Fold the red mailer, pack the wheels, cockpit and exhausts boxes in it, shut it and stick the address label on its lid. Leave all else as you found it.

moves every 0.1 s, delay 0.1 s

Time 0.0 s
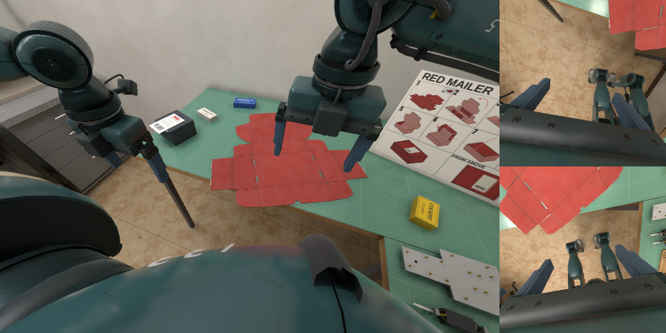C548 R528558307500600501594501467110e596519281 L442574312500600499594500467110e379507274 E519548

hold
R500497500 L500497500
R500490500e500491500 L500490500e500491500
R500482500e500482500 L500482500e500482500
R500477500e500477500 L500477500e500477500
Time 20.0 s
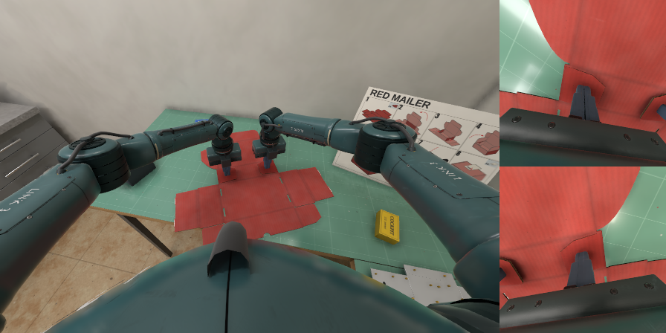C549 R518635370500600500597500525000e564559316 L479636360500600500597500524000e432561305 E495549

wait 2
R499503500 L500503500
R500495500 L499495500
R501483500 L499483500
R502466501 L498466499e487479503
R504456499 L497456496
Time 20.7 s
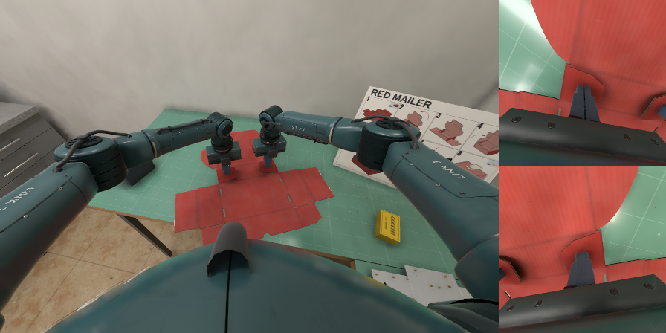C549 R518630370500600500597500525000e567555316 L479631359500600500597500524000e429557305 E495549

R510463491 L496463487
R515477480 L497476476
R522492469 L496491464
R527501462 L495501455
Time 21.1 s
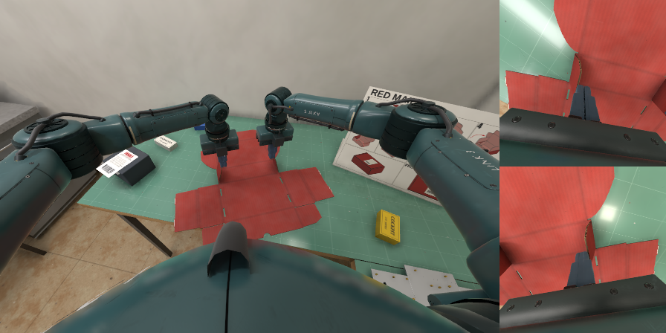C549 R522617366500600500597500525000e575550315 L478618354500600500597500524000e421551305 E495549

R532507461 L491508451
R534509463 L487509451e470502486
R536510465 L485510451e469500484
R538510465 L484509452
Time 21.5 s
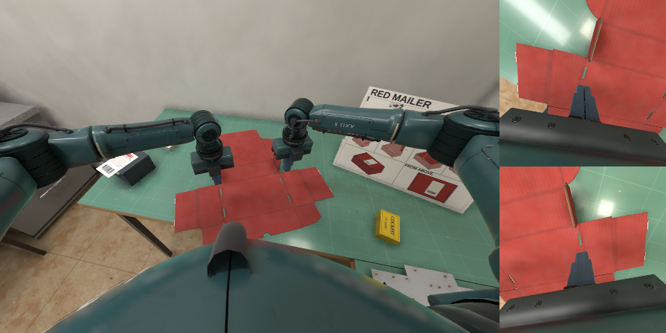C549 R534619350500600501597500525000e594550308 L474620335500600501597500524000e408552300 E495549

R538509465499500500500 L483510451
R537509466 L484509452
R537509466 L484510452
R535509467 L484509455
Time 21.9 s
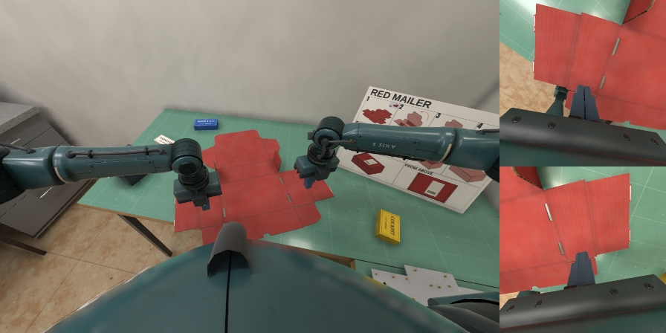C549 R550623336500600501597500525000e610549296 L467623314500600501597500524000e396554292 E495549

R529507473 L487507463
R520505481499500500500 L491505474
R510502491 L496503487
R503501497
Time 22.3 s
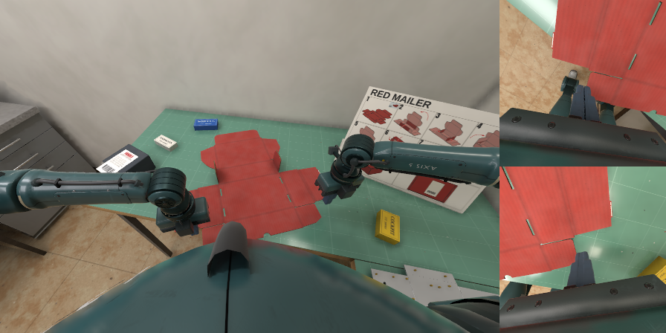C549 R562626324500600500597500525000e621548284 L461626299500600500597500524000e389556284 E495549

hold
L500500500
R500502500 L500502500e501497502
R500513500 L499513499
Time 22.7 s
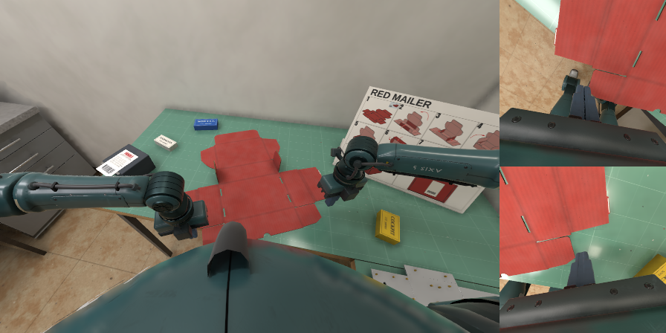C549 R563626324500600500597500525000e621548283 L461626297500600500597500524000e388556284 E495549

R499524499 L499524498
R498527499 L499527498
R498522499 L501522500
R497513499 L503513500
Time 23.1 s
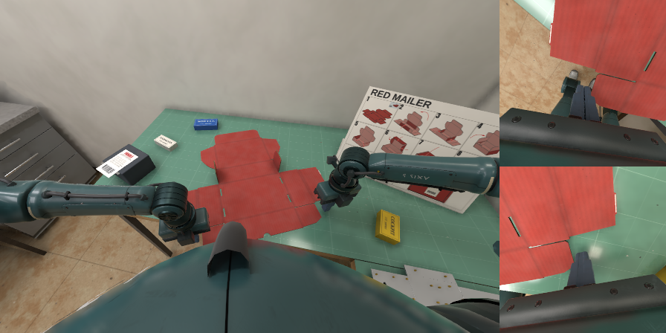C549 R562636323500600500597500525000e619552284 L461636297500600500597500524000e390560284 E495549

R494506498 L506506501
R491502498 L508502502
R489502497 L509501503
R493502498 L506500502
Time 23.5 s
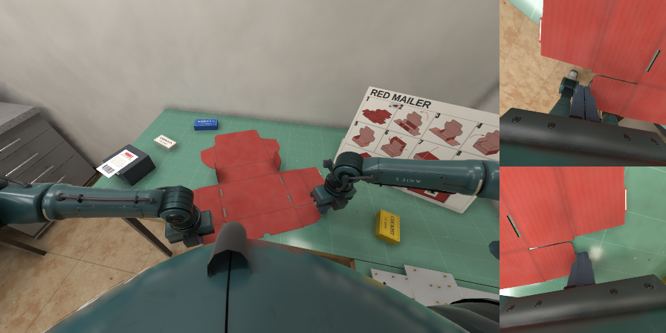C549 R560637323501600500597499525000e618553286 L463638297500600500597500524000e392562285 E495549

hold
hold
R493496498499500502500e500496502 L504494501
R493489498 L505487502
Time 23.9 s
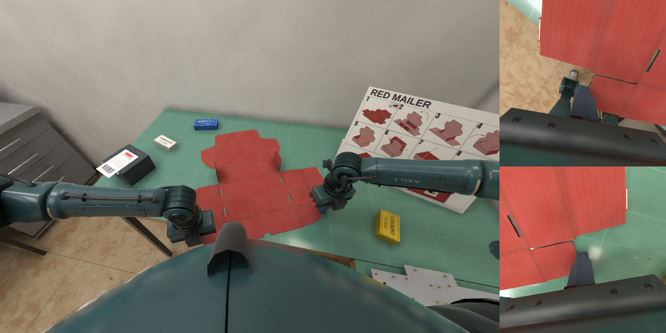C549 R560637323502600500597498524000e618553286 L464638297499600500597501524000e393562286 E495549

R492483498 L507482502
R490482497 L510481502
R489484497 L511483503
R491488497 L509487503
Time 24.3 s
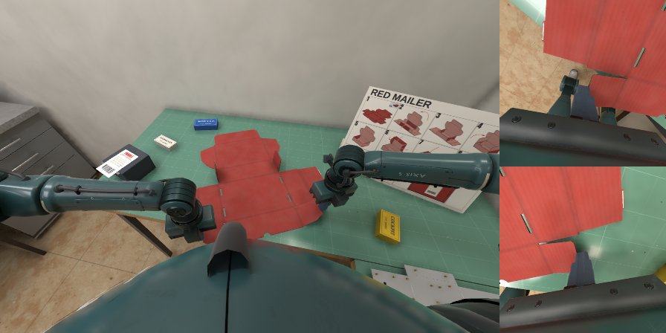C549 R559630322502600500597498524000e618551286 L465631298499600499597501524000e393560287 E495549

R500499500 L498499500e496495498
R511511502 L488511497
R511519503 L488519498
R505521501 L495521499
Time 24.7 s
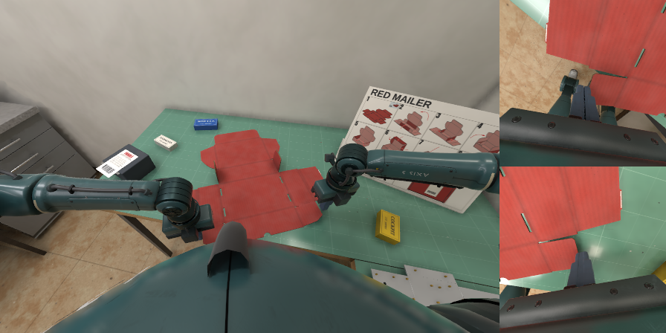C549 R561632323500600500597500524000e619551285 L463633297500600500597500524000e391559285 E495549

R497515499 L503515501
R493505498 L508505502
R492492498 L508492502
R491483497 L509483502
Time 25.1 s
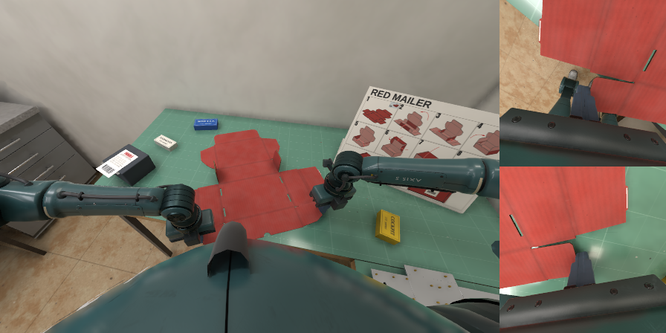C549 R560636322501600500597499524000e618553286 L464637298499600500597501524000e392561286 E495549

R487479497 L513479503
R482480495 L518479504
R476484494 L523483506
R471488493 L528488507
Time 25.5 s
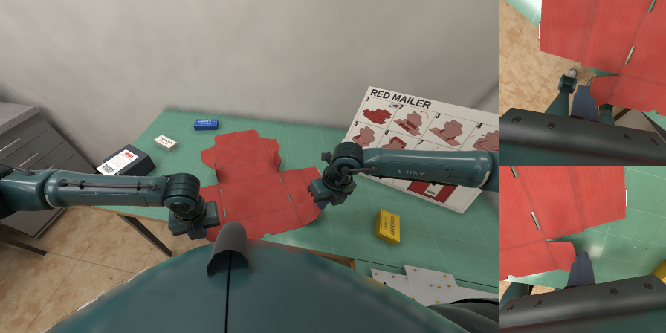C549 R555626322501600500597498523000e617550288 L469627299499600500597501524000e396559291 E495549

R467494491 L532494508e527500519
R470498492 L530497508
R473499492 L528498507
R475504493e483503516 L525503506
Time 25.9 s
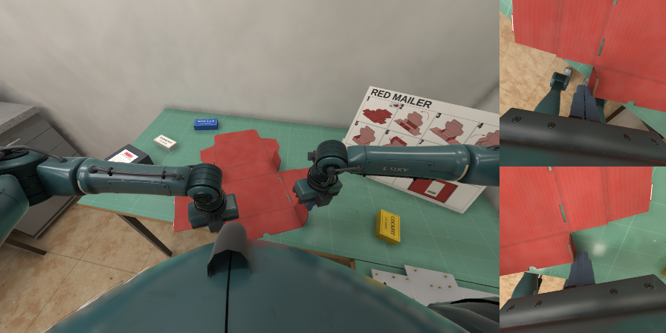C549 R543625318500600500597500524000e612552293 L480625302500600500597500524000e405559296 E495549

R477510494e482505515 L522509505
R480514496e484508512 L520514505
R485516496e486511508 L516517504
R489517497e489512505 L511518503
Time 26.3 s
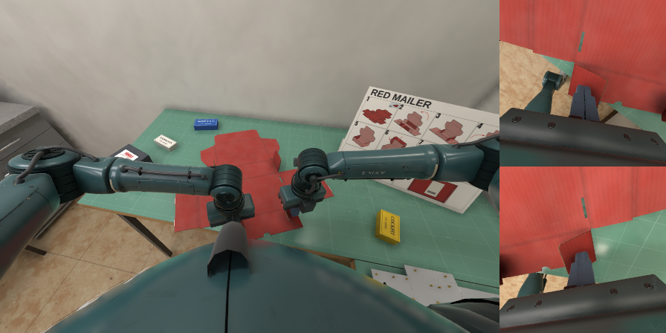C549 R533630316500600500597500524000e604556300 L490631304500600500597500524000e416563300 E495549

R493517498 L507517502
R496516499 L504515501
R499509500 L502509500
R500504500
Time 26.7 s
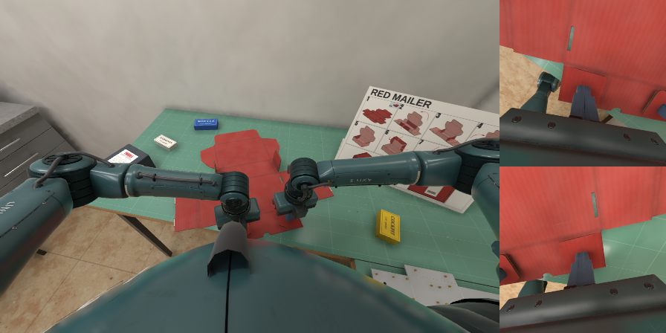C549 R531635316500600500597500524000e601559301 L492635305500600500597500524000e419566300 E495549

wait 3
R500502500 L500503500
R501494500 L499495499
R502483500 L499484499
R502467501 L498467499
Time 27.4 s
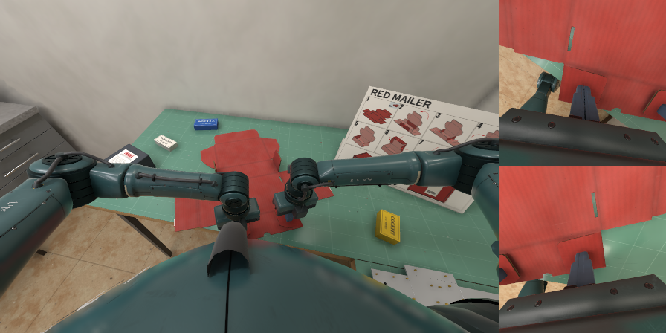C549 R531633315500600500597500524000e602557300 L492634304500600500597500524000e418564300 E495549

R503457501 L497457500e494476506
R503461501 L497462500
R502473501 L498473499
R501486501 L499486499
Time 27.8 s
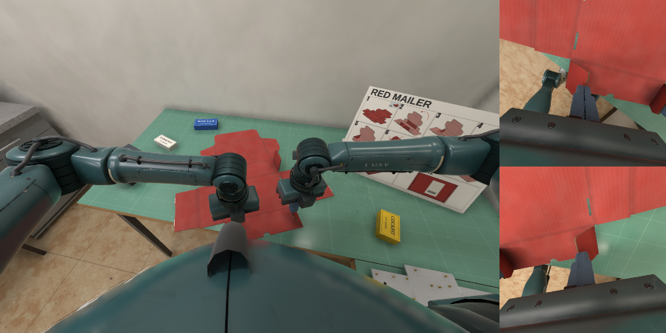C549 R532619316499600500597501524000e605551300 L491620304500600500597500524000e416557302 E495549

L500495500
hold
hold
hold
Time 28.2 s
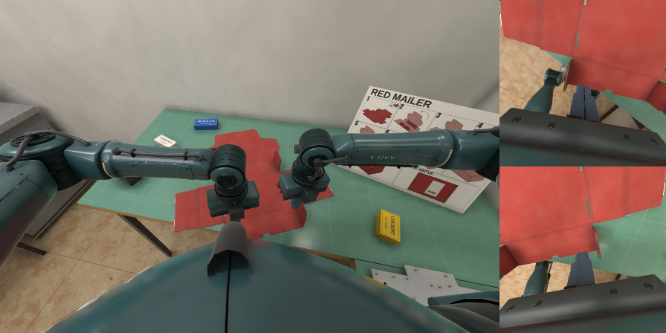C549 R533615316500600500597500524000e605550300 L491616304500600500597500524000e416556302 E495549

hold
R501500500500505500540 L501499506500500500540
R502500500500511500540 L502498514500500500540
R503500501499516500540 L504498525500500500540
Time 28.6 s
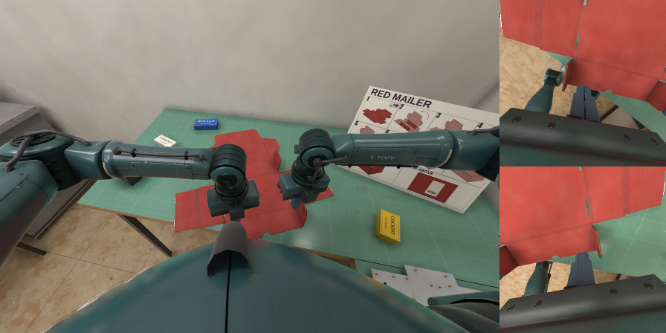C549 R533615316500600500598500519005e605550300 L491616306500600500597500524007e416555302 E495549

R504500501499518501540 L506499534500500500540
R504500501499518501540 L506505538500500500540
R504500501499518501540 L506512538500500500540
R503500501498519500540 L504518533500500500540
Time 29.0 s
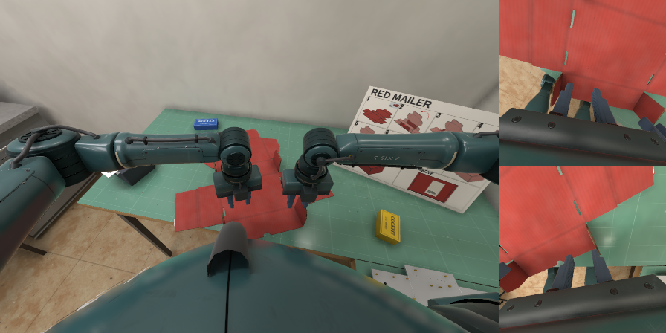C549 R534615316498600499600502497036e607550299 L493616318500600500597500524038e420555304 E495549

R503500501498519500537 L502521526501500500533
R503500501499519501500 L501518516
R504499501499518501500 L500513509e504502500
R504499500499518501500 L500511504
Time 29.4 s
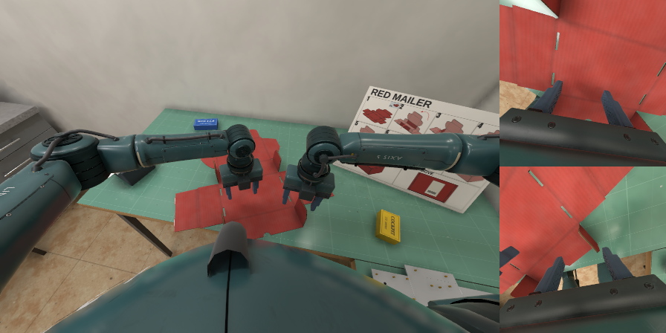C549 R536615316497600497595502470072e608551297 L495624329500600500597500524074e424558304 E495549

R503500501499518500500 L500511501
R503500501499518500500 L500512500
R503500501499519501500 L500510500
R504500501499519501500 L500506500
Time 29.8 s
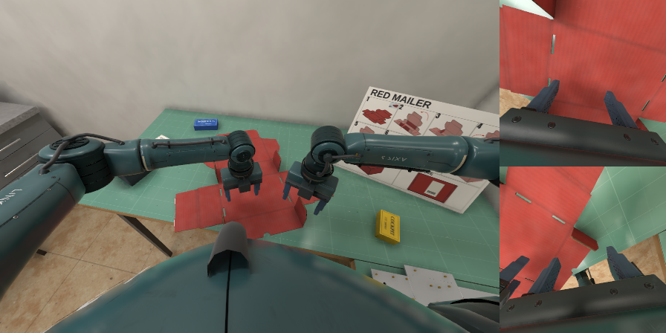C549 R537615317495600497584502445082e610551295 L495629330500600500597500524080e425560304 E495549

R503500501499518501500
R503499501499518501500e503497497
R503499501499518500500
R504500501499518500500
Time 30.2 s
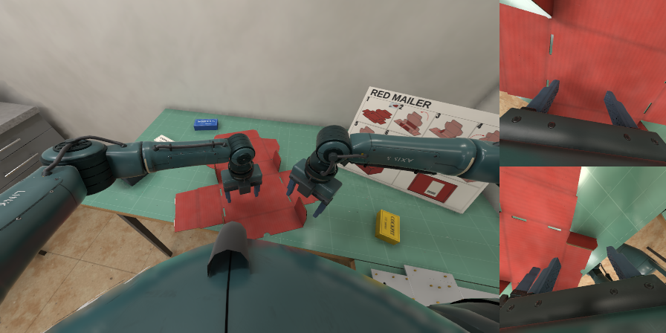C549 R538615317493600497566502425082e612551293 L495630330500600500597500524080e426561304 E495549

R504500501498518501500
R503500501498519501500
R503500502499519501500
R503500502499516500500
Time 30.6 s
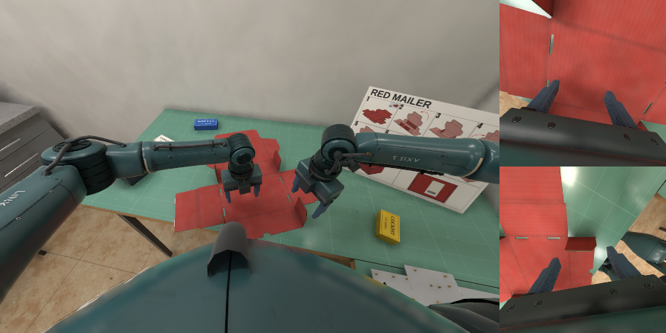C549 R540615318491600497539500408082e614551291 L495630330500600500597500524080e425561304 E495549

R503499501499513500500
R502500500500508500500
hold
R500500500
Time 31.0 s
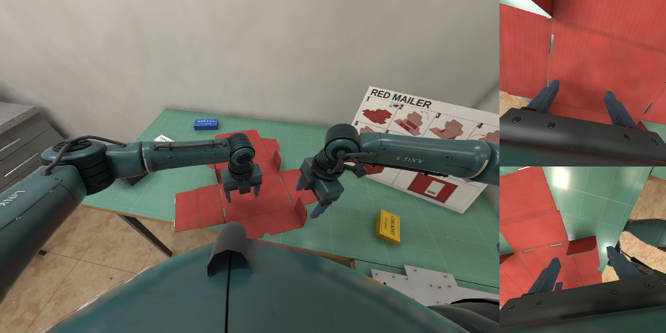C549 R541615318490599498524500403082e615551290 L495630330500600500597500524080e425561304 E495549

hold
R500502500 L500502500
R500515501 L499512500500501500500
R500529501 L499522501
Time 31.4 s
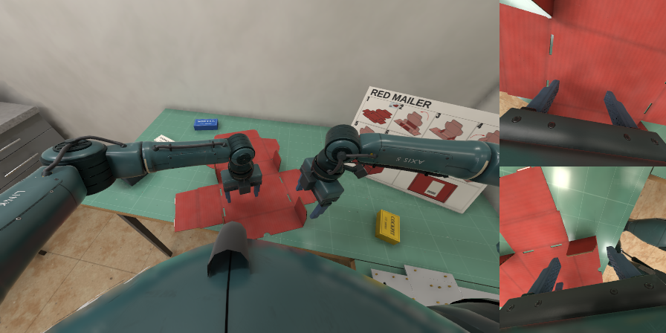C549 R541615318490599498524500403082e615552290 L495631330500600500597500524080e426561304 E495549

R499535502 L500522501
R499531503 L500514500
R499519505 L500510500
R498505508 L500512500
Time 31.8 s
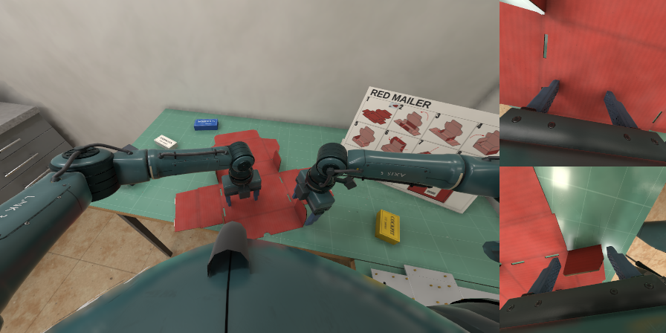C549 R541629319490599498524500403082e613557291 L494637331500600500597500523080e427564303 E495549

R497494510
R498489510
R498486513
R497485517
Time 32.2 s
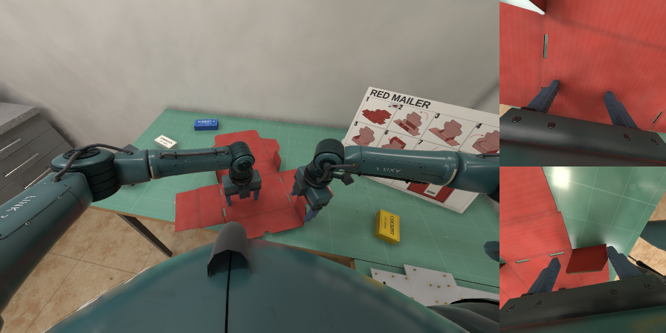C549 R540626322490599497525500403083e612557293 L494637331500600500597500523080e427565303 E495549

R495485522e494490510
R494486525e492492511
R494488528e490495511
R494492531
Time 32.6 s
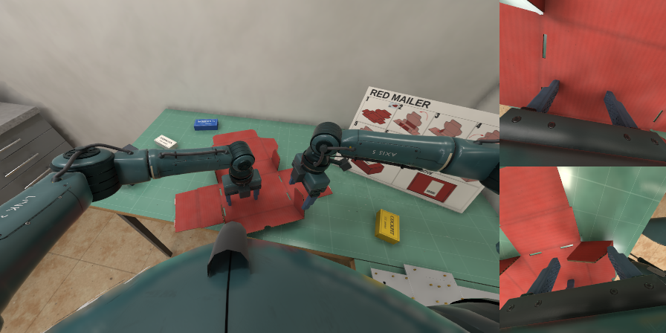C549 R538619331490599496525499403084e608554298 L494637331500600501597500524080e427565303 E495549

R493497532
R492502532
R493507529
R495511525
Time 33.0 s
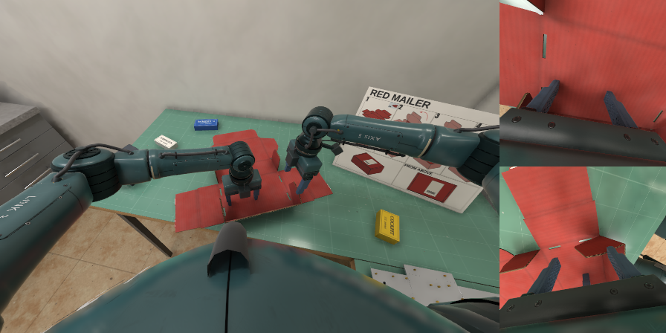C549 R535618342490599496525499403083e601554303 L495637331500600501597500524080e427565303 E495549

R497513517
R499514508 L500511498
R500513503 L500504495
R501512502 L501494492
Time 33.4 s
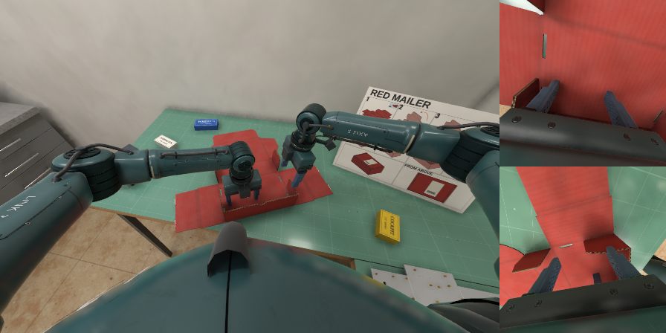C549 R534619347489599497524499403081e598555305 L495637331500600501597500524080e427565303 E495549

L503477487e493487503
L505460486e493480505
L507455483e495479505
L510459482499500500500e500481505
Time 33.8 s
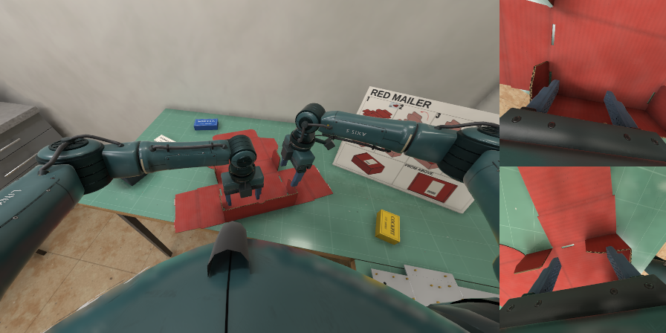C549 R534620348489599497524499403081e598555305 L496623324500600501597500523080e424558304 E495549

L519469483
L527479485
L528490489
L523497495
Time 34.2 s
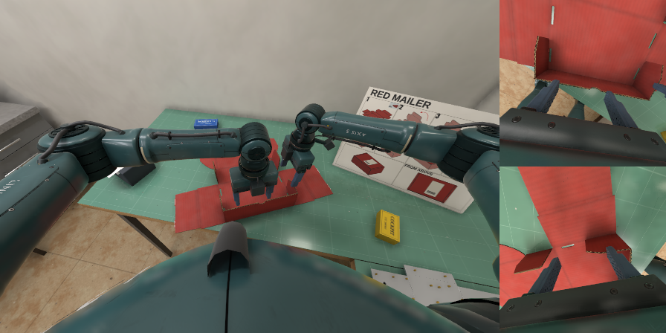C549 R534620348489599497524499403081e598555305 L504614318500600500597500523080e429555306 E495549

L513501499
L505501500
hold
hold
hold
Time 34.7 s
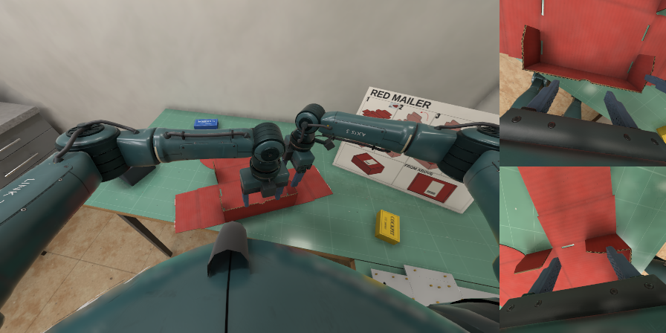C549 R534620348489599497524499403081e598555305 L509614317500600500597500523080e435555307 E495549

hold
L500501501
L500501502
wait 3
L501509504500499500500
